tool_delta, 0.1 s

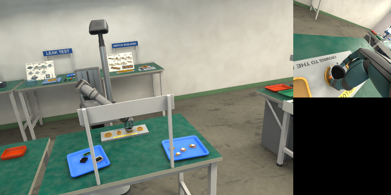R -190 736 1408, -12 98 15, 72 -2 70, 25, tips 13 13 104, 12 64 105, 5 38 53. Base. Camera 777, -3 34 94, 100 9 0

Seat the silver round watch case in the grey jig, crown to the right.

R500499508499499500485t501512498i501489498m500500500 B500500500
